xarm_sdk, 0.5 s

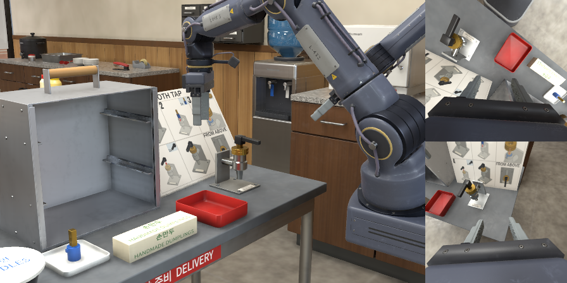R 425 -143 214, 64 27 -72, 38 -92 -1, 56. L 566 203 235, -1 0 -100, -48 88 0, 68. Base. Camera -308 1131 486, 65 -72 -24, -74 -67 0
right.set_servo_cartesian([424.5, -142.7, 213.6, -179.5, -44.3, 22.0])
right.set_gripper_position(435)
left.set_servo_cartesian([565.8, 203.3, 235.1, 179.8, -0.8, -151.2])
left.set_gripper_position(529)
base.move(0.0, 0.0, 0.0)

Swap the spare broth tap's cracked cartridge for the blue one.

right.set_servo_cartesian([477.1, -41.3, 204.8, -179.7, -44.2, 15.5])
left.set_servo_cartesian([565.7, 203.2, 234.9, 179.8, -0.9, -151.2])
base.move(0.1, -0.2, 0.0)
